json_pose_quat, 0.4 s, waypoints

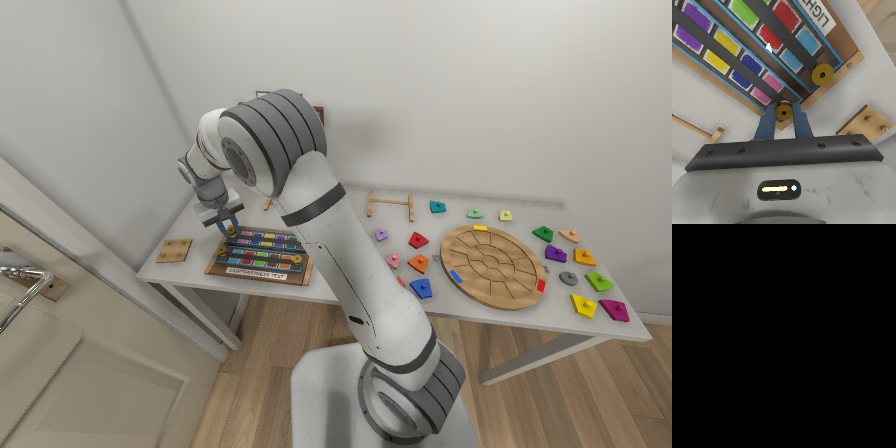R 516 373 873, 1 1 -100, -51 86 0, 23. Base. Camera 1 138 1444, 65 -10 -75, -15 -99 0
{"arm": {"position": [0.516, 0.373, 0.873], "rotation": [0.007, -0.267, 0.964, 0.001], "gripper": 0.023}, "base": [0.000, 0.000, 0.000]}

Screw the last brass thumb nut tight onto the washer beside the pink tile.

{"arm": {"position": [0.515, 0.373, 0.873], "rotation": [0.004, 0.182, 0.983, 0.004], "gripper": 0.014}}
